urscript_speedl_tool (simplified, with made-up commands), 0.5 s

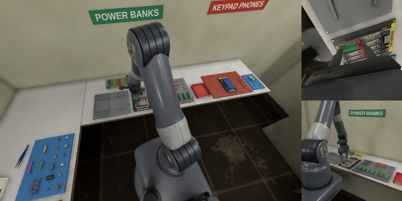R -98 689 468, -1 100 8, -20 -8 98, 64. Base. Camera 1525, 0 83 56, 100 0 0

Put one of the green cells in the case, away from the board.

speedl(in_tool([-0.001, -0.001, 0.020, 0.17, -0.01, 0.00]), a=5)
rq_move(125)
set_base([0.000, 0.000, 0.000])
